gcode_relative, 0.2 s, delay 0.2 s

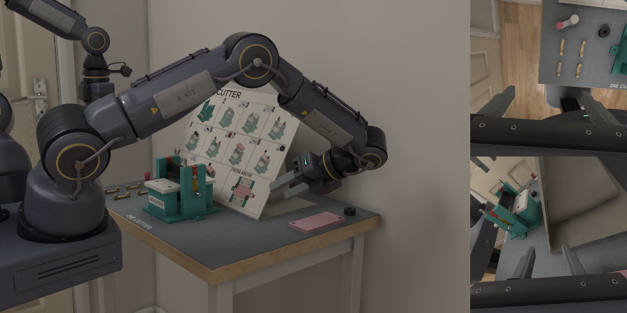R 512 -286 75, -22 82 -53, 86 -9 -50, 44. L 339 198 170, 0 -1 -100, -10 -99 1, 110. Base. Camera -352 -1029 422, 67 70 -23, 72 -69 1

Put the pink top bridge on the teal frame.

T1 G91 G1 X8.5 Y-9.2 Z1.9 A-12.5 B-3.0 C-8.4 S79.6
